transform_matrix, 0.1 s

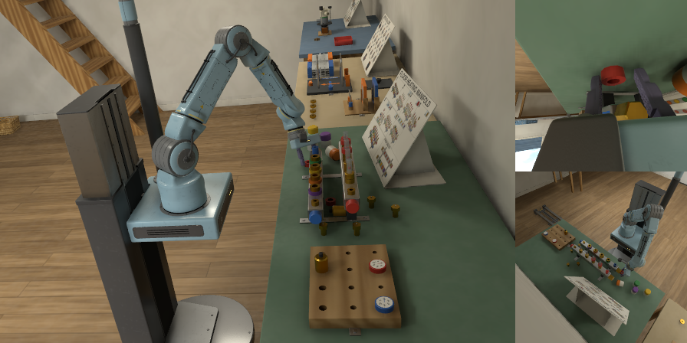R 445 234 838, 19 -36 -91, 87 49 -1, 43. Base. Camera 538 -1337 1591, -15 89 -44, 99 11 -11
matrix: -0.448 0.873 0.192 0.445 0.796 0.487 -0.358 0.234 -0.406 -0.008 -0.914 0.838; gripper: 0.043
base: 0.000 0.000 0.000

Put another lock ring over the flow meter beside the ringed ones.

matrix: -0.449 0.873 0.190 0.445 0.799 0.487 -0.352 0.235 -0.400 -0.006 -0.916 0.838; gripper: 0.003
